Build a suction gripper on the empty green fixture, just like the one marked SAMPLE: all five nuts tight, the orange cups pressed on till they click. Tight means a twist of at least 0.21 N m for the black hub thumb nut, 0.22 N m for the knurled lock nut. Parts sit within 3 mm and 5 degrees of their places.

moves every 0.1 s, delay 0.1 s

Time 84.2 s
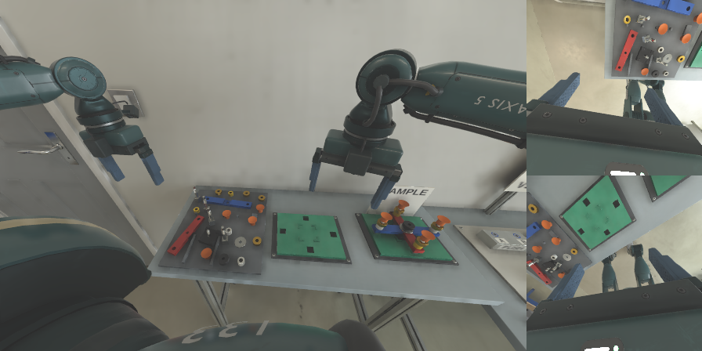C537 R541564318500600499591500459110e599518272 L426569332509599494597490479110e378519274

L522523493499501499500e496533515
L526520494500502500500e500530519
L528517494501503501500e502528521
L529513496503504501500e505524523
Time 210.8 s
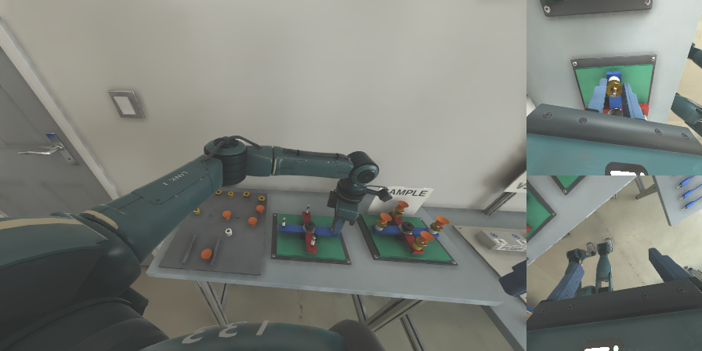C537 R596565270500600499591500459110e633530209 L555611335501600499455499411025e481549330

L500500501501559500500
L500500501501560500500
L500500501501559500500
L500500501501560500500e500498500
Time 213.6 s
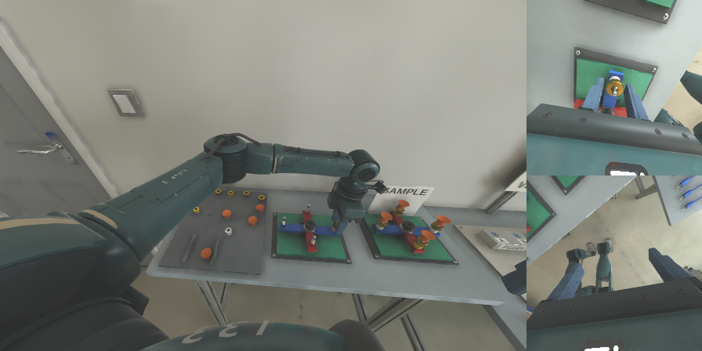C537 R596563270500600499591500459110e633530209 L555610335500600499505499400035e481547330

L500500500500441500500e500500500
L500500500500441500500
L500500500499442500500
L500500500499440500500e501502499
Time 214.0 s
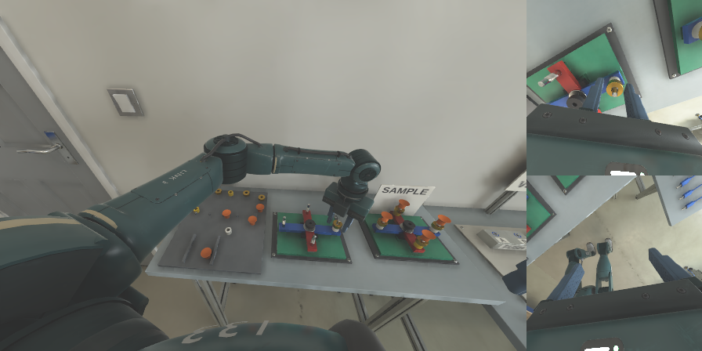C537 R596563270499600499591500459110e633529209 L555610335500600499587500450035e481548330

L500500500500440500500
L500500499500441500500e501501500
L500501500500441500500
L500499501500442500500e501501500
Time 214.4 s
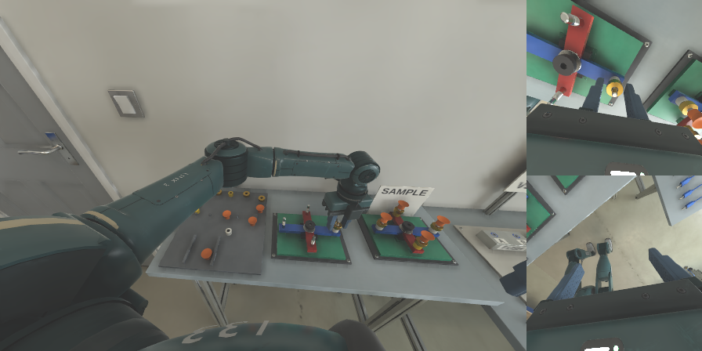C537 R596564270500600499591500459110e633530209 L555610335500600499596501527035e481549329

L499500500499449500465
L500500499500490500500
L500500500500535500500e501498500
L501500500500556500500
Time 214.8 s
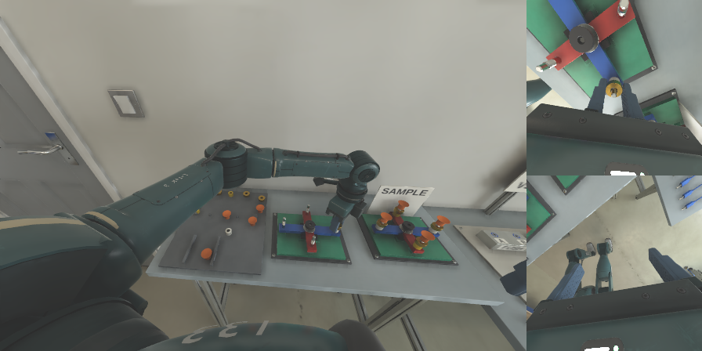C537 R596564270500600499591500459110e633530209 L555611335499600499585501552025e481550329

L500500500500559500500
L500500500500559499500e500497501
L500500499500560499500
L500500499500560500500
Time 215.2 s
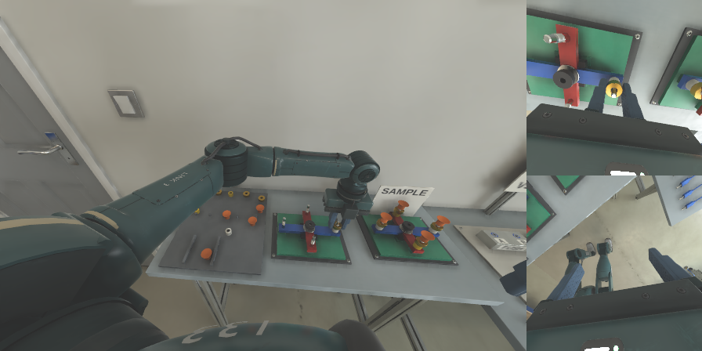C537 R596564270500600499591500459110e633530209 L555611335500600499594500466025e481549329

L500500499500560500500
L499500500500559500500e500495501
L499500500500559500500
L499500500500559501500
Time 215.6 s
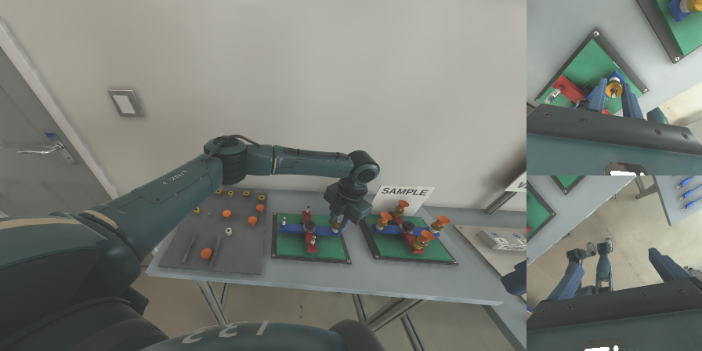C537 R596564270500600499591500459110e633530209 L556610335501600499542499409025e481548330

L499500500500560501500
L499500500500559501500
L499500500500560501500e502497499
L499500500501559500500
